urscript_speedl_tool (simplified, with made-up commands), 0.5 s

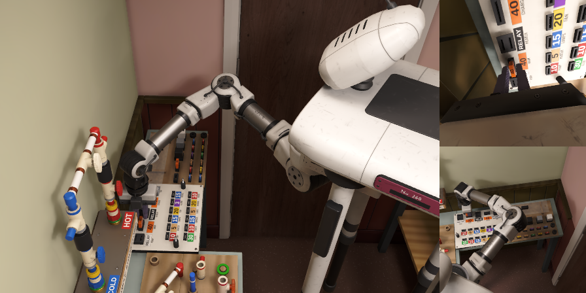R -238 1095 910, -1 100 0, 100 1 -2, 16. Base. Camera 1156, 1 66 75, 100 -1 0

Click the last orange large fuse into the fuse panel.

speedl(in_tool([0.205, 0.064, -0.024, 0.00, 0.00, 0.00]), a=5)
rq_move(203)
set_base([0.000, 0.000, 0.000])
